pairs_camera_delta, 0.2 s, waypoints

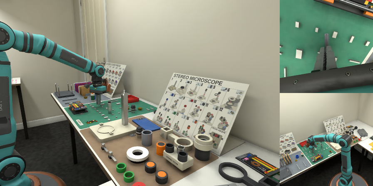R -289 68 1237, -1 97 24, -88 -12 45, 4. Base. Camera 1182, 0 -97 -24

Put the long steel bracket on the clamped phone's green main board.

position x=+0 y=-3 z=+1 rotation rx=-0.1 ry=-22.8 rz=-5.7 grip=+10 | base forward=+0 left=+0 turn_left=+0.0
